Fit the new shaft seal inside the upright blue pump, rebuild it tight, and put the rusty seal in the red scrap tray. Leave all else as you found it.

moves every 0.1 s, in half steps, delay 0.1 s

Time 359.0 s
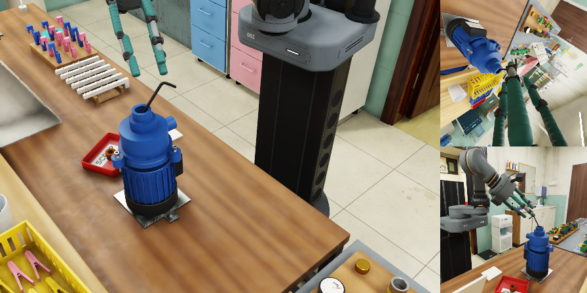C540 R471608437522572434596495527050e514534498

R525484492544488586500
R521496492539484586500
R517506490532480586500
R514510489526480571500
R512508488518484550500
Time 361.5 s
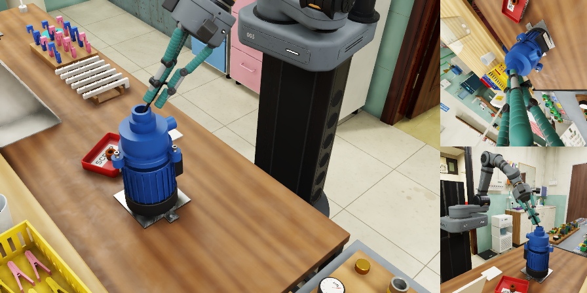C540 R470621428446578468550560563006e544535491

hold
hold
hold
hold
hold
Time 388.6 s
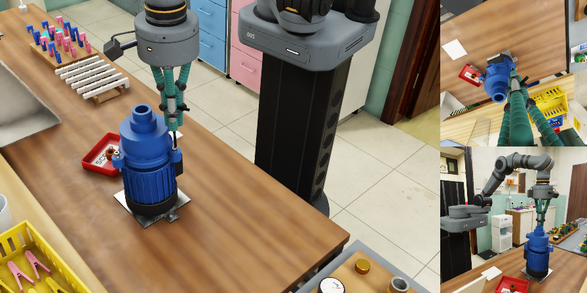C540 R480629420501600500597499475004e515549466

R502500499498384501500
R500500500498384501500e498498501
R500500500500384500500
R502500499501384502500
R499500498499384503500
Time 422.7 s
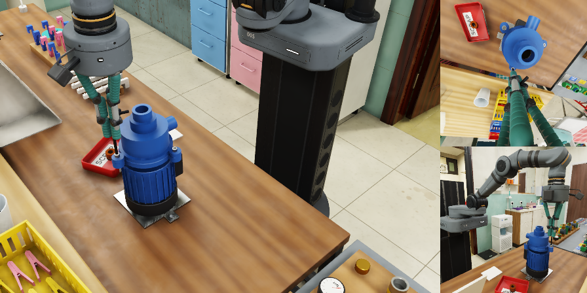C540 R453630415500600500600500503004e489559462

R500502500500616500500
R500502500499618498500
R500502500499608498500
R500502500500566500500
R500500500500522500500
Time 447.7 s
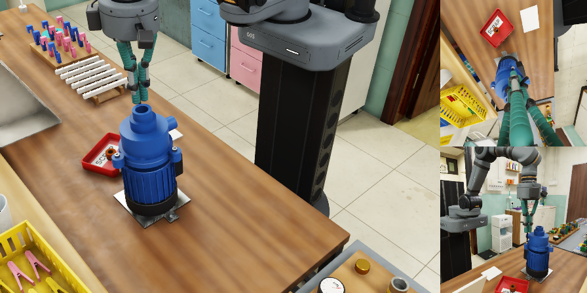C540 R461628440499600500517500599004e493539488

R500500500500384500500
R500500500500384500500
R500500500500382500500
R500500500501382502500
R500500500501384502500
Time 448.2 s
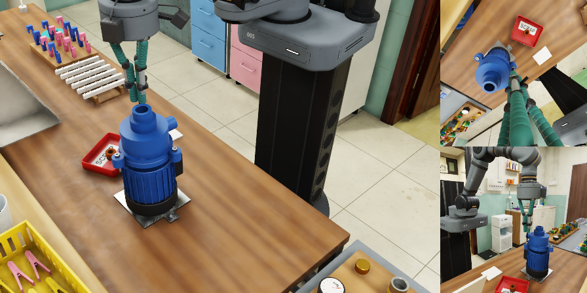C540 R461628440500600500418500558004e491540490

R502500499501384502500
R502500499500382500500
R501500502500384500500
R499500503501384502500
R500498500501382502500
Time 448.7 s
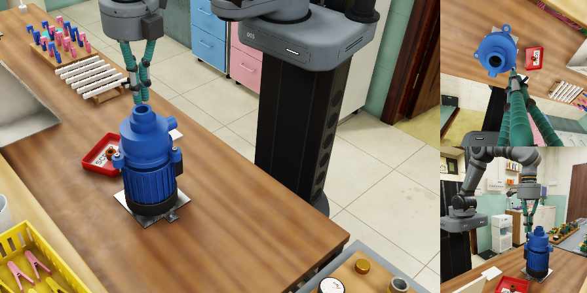C540 R462629440500600500412500452004e489540491

R500500500501382502500
R500502500501384502500
R498502501501384502500
R498502501500390500500
R500506500500432500500
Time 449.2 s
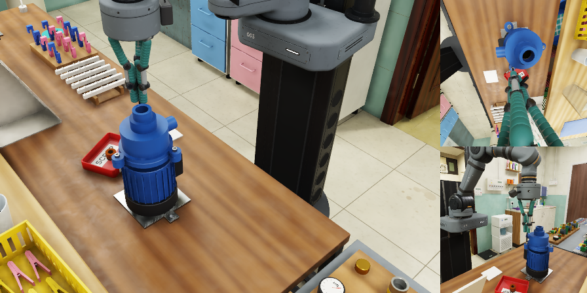C540 R461629440499600500504500400004e488541492

R500510500500486500500
R500508500500546500500
R502506499499594498500
R502506499499614498500e499502498
R502506499501618497500
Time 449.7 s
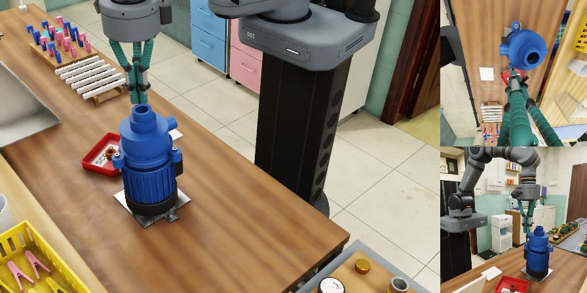C540 R461629441499600499477499403004e488541492

R502506499498618497500
R502506499498618497500
R501506497501618497500
R501506497501618497500
R501506497499618498500
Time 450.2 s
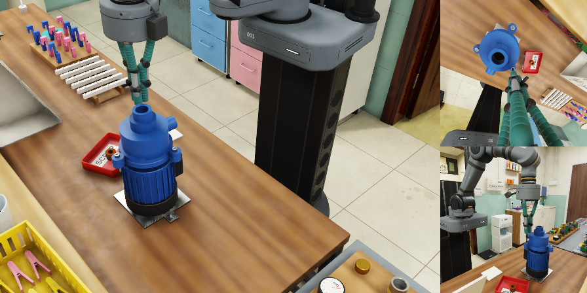C540 R461629440499600500403499478004e489541490

R502506499497618499500
R501506497498618497500
R501506497498620497500
R501506497499620498500
R501506497499618498500
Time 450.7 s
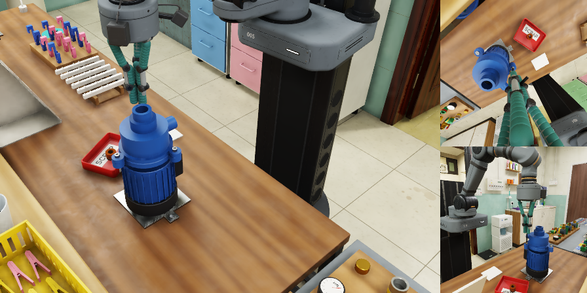C540 R461629441500600500437500578004e491540489

R501506497499618498500
R501506497497618499500
R501506497497620499500
R501506497499620498500
R501506497499618498500e504500495
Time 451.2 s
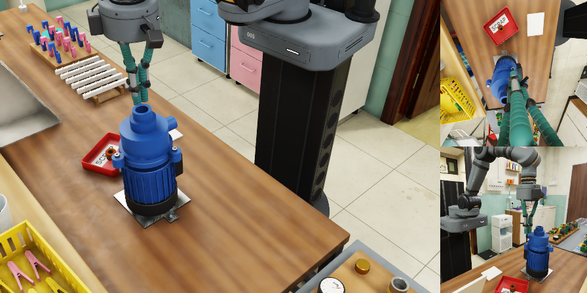C540 R461630441500600500542500591004e493539487

R501506497500618500500
R499506498497620499500
R499506498497618499500
R499506498499618498500
R501506497499618498500
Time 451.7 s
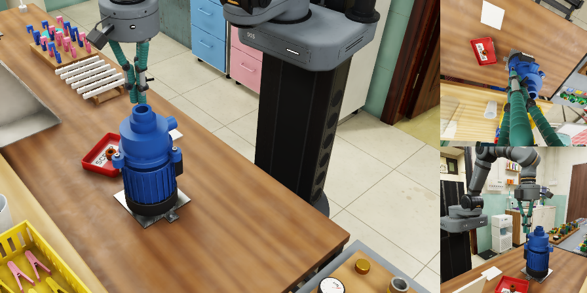C540 R461630441500600499600500502004e496539486

R501506497500618500500
R501506497500610500500
R499506498499570498500
hold
hold
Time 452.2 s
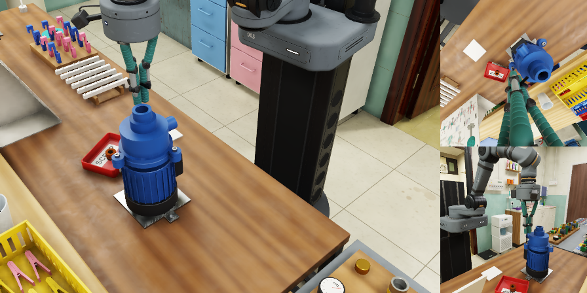C540 R461630441499600499567500426004e498539484

R500506500500502500500
hold
hold
R500500500502504499500
R500494500502496499500
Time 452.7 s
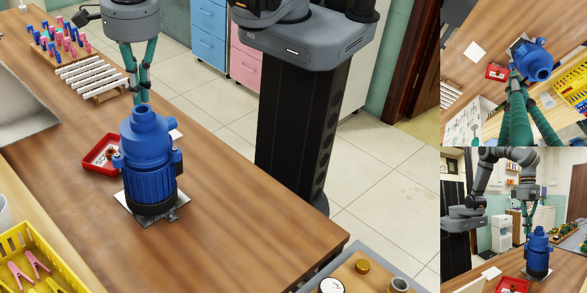C540 R461630441499600499567500425004e498539484

R500492500500454500500
R500496500501408502500
R498500501501388502500
R499500498500384500500
R500500500500382500500
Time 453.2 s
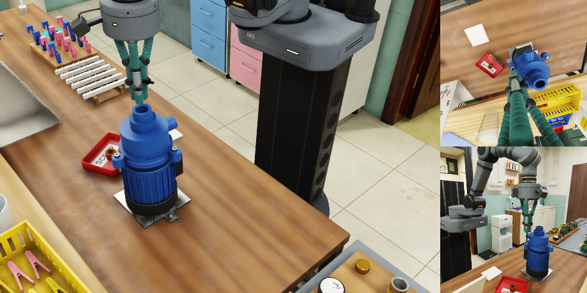C540 R461629441499600500599501485004e496539486

R500500500500384500500
R500500500500384500500
R500500500500382500500
R500500500500384500500
R500500500500382500500
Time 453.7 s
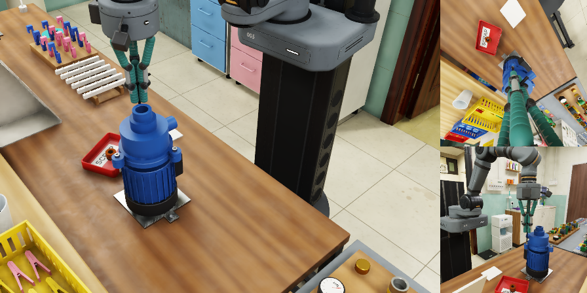C540 R461629441500600500557500582004e493539488

R501500497500384500500
R501500497500384500500
R500500500501382502500
R500500500499382503500
R500500500500382500500
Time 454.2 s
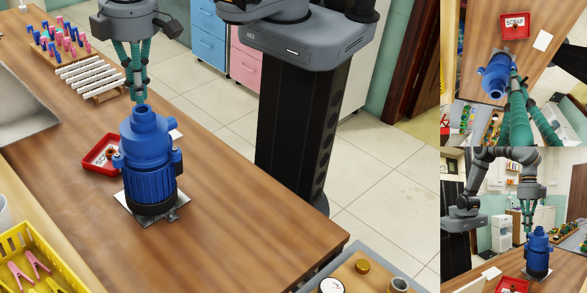C540 R461629440499600500450500587004e491539489

R501500502502384499500
R500500500500384500500
R500500500501384502500
R501500502501384502500
R503500501501382502500
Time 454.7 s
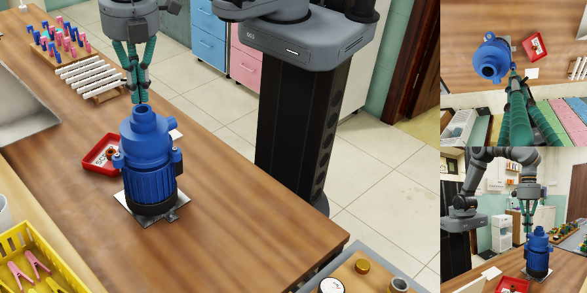C540 R461629440500600500400500494004e489540491

R500500500500382500500
R500500500500382500500
R498500501501384502500
R498500501501384502500
R500502500501382502500
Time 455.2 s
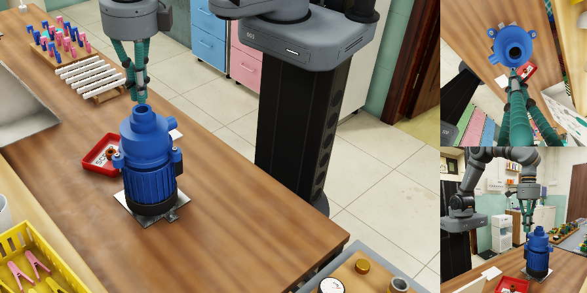C540 R461629441500600500462500407004e488541492

R500504500501392502500
R500508500500432500500
R500510500500484500500
R501506502499546498500
R503502501499594498500
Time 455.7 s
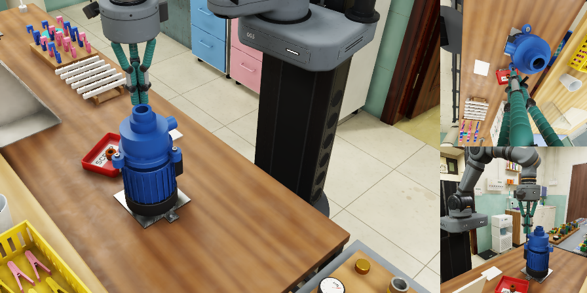C540 R461630441499600500518500402004e487542492

R503500501499614498500e499502498
R502500499501616497500
R502500499500616496500
R502500499498616497500
R502500499499616498500
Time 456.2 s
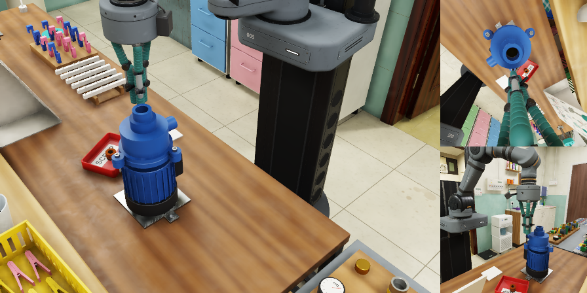C540 R461630441500600500422499438004e488541491

R502500499499618498500
R502500499499616498500
R502500499499616498500
R502500499498616497500
R502500499498616497500
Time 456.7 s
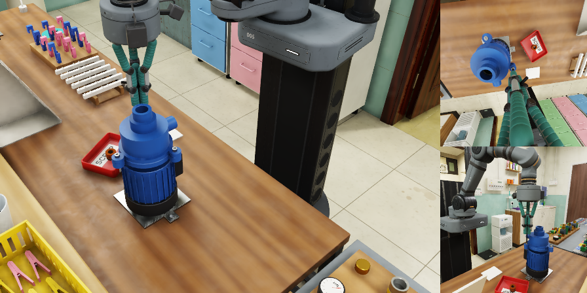C540 R461630440499600500410499543004e490540490

R502500499499616498500
R502500499499618498500
R502500499499618498500
R502500499497616499500
R502500499497616499500e502498499
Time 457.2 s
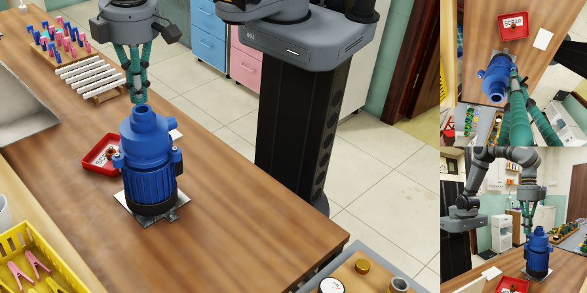C540 R461630441500600500499500600004e492539488

R501500497499616498500
R499500498498616497500
R500500500497618499500
R500500500498616501500
R500500500500616500500
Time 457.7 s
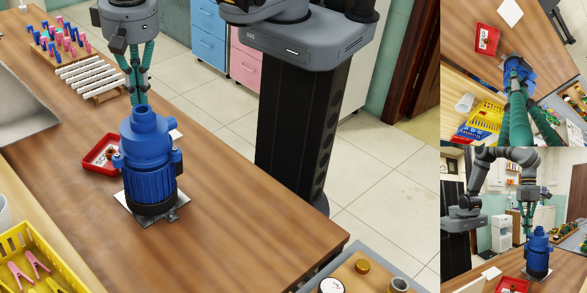C540 R461630441499600499590501544004e494539487

R500500500499618498500
R500500500499618498500
R500500500499616498500
R500500500500608500500
R500500500500566500500
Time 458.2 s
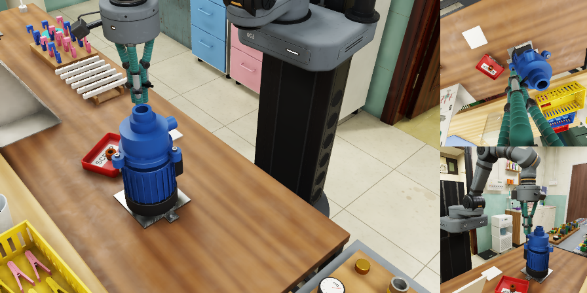C540 R461631441500600499580500439004e497539485

R500500500500522500500
hold
hold
R500494500500502500500
R500488500500494500500
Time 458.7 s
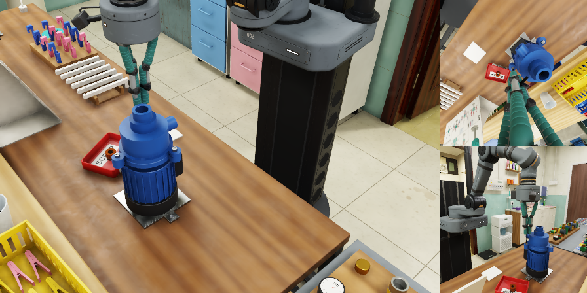C540 R461630441500600499566500425004e498539484

R500490500500452500500
R499496498501408502500
R499500498501388502500
R500500500500384500500
R500500500500382500500
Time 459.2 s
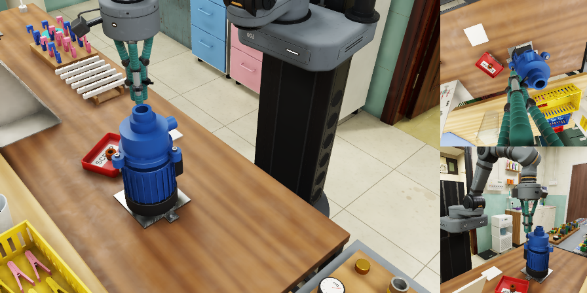C540 R461629440499600500599501485004e496539486

R500500500500384500500
R499500498501384502500
R499500498500384500500
R500500500500382500500
R500500500500382500500
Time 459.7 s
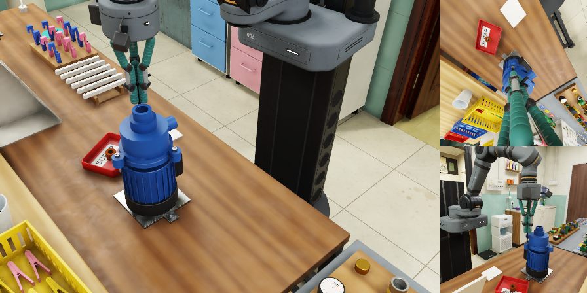C540 R461629440500600500557500582004e493539488

R502500499500384500500
R502500499500384500500
R500500500501384502500
R500500500501382502500
R502500499500382500500
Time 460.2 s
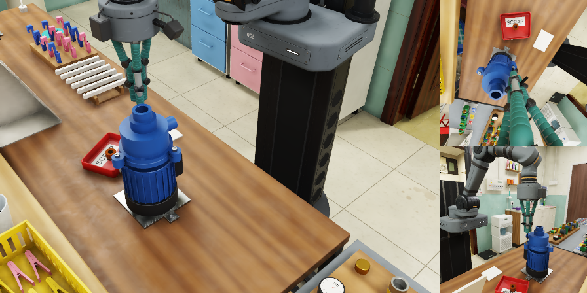C540 R461629440500600500451500587004e491540489

R500500500500382500500
R500500500500384500500
R501500502501384502500
R501500502501382502500
R501498502501382502500
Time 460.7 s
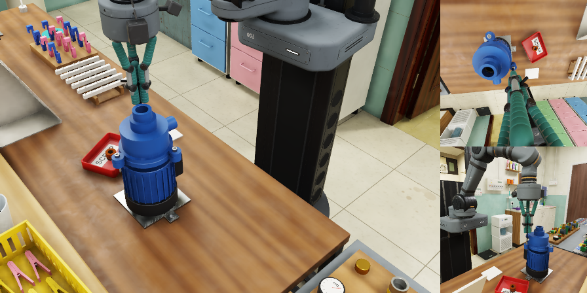C540 R461629440499600500400499493004e489541491

R500500500500384500500
R500500500500382500500
R500500500501384502500
R498500501501384502500
R498502501501382502500
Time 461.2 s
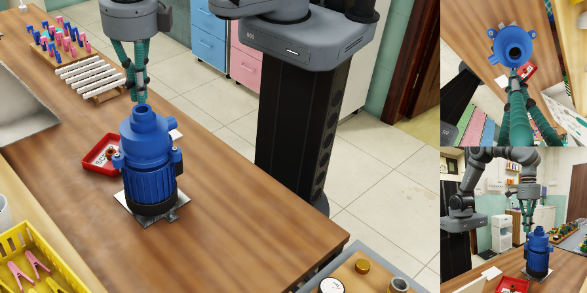C540 R462629440500600500462500407004e488541492

R500504500501390502500
R500508500500432500500
R500510500500486500500
R500508500500546500500
R502508499499594498500
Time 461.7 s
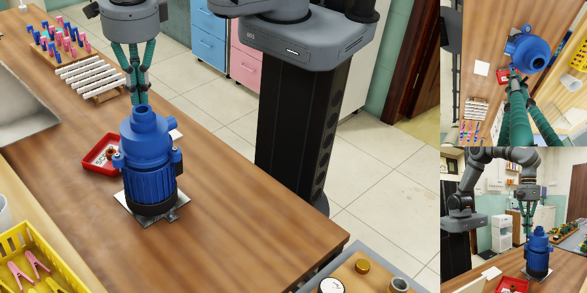C540 R461630441499600500518500402004e487542492

R502508499499614498500e498502501
R502508499501618497500
R502508499500618496500
R502506499498618497500
R503508498499618498500
